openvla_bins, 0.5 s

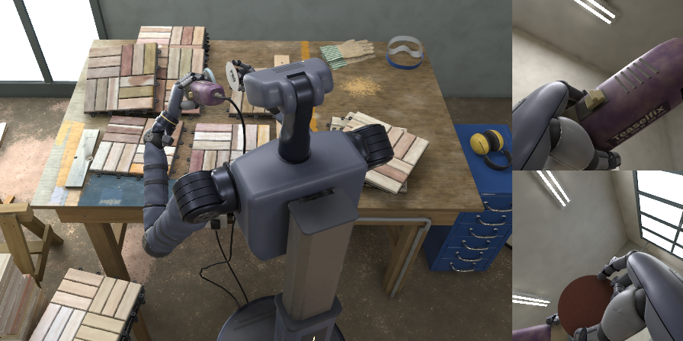R -66 -305 1613, -59 13 -80, -38 -92 13, 51, tips 16 3 125, 16 92 125, 6 45 63, -10 43 56, -22 42 51. L -147 -250 1493, 91 -36 21, 24 86 45, 43, tips 18 -9 126, 19 -70 124, 4 -64 124, -12 -67 122, -28 -75 109. Base. Camera 1380, 1 -66 -75

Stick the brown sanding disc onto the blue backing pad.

127 127 128 128 128 128 94 128 128 128 128 128 128 128 128 128 128 128 128 128 128 128 127 128 127 128 128 128 75 128 128 128 128 128 128 128 128 128 128 128 128 128 128 128 128 128 127
